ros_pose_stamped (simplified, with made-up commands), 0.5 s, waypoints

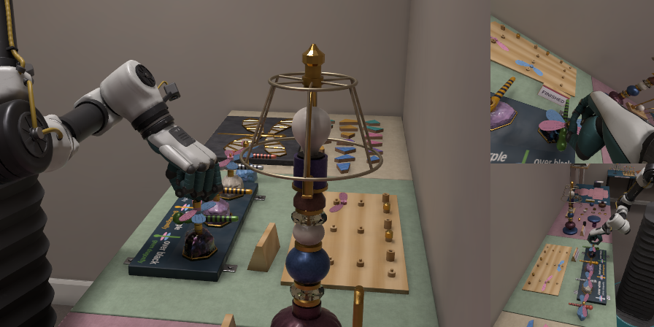R 186 -403 104, 2 -2 -100, 1 -100 2, 0, tips 17 41 104, 20 51 105, 7 45 63, -10 42 56, -22 42 51. Base. Camera -776 -941 526, 86 40 -30, 42 -91 0
pose: {position: {x: 0.1861, y: -0.4028, z: 0.1036}, orientation: {x: 1.000, y: 0.004, z: 0.008, w: 0.008}}
gripper: {position: 0.0000}
thumb: {thumb_x: 0.0175, thumb_y: 0.0410, thumb_z: 0.1036}
index: {index_x: 0.0197, index_y: 0.0513, index_z: 0.1049}
middle: {middle_x: 0.0069, middle_y: 0.0447, middle_z: 0.0631}
ring: {ring_x: -0.0097, ring_y: 0.0416, ring_z: 0.0564}
little: {little_x: -0.0218, little_y: 0.0419, little_z: 0.0511}
base: {forward: 0.0000, left: 0.0000, turn_left: 0.000}

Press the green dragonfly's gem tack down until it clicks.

pose: {position: {x: 0.1842, y: -0.4038, z: 0.1023}, orientation: {x: 1.000, y: 0.000, z: 0.001, w: -0.001}}
thumb: {thumb_x: 0.0224, thumb_y: 0.0649, thumb_z: 0.0858}
index: {index_x: 0.0246, index_y: 0.0282, index_z: 0.0881}
middle: {middle_x: 0.0069, middle_y: 0.0448, middle_z: 0.0631}
ring: {ring_x: -0.0102, ring_y: 0.0424, ring_z: 0.0560}
little: {little_x: -0.0212, little_y: 0.0411, little_z: 0.0513}
base: {forward: -0.0001, left: 0.0002, turn_left: 0.000}
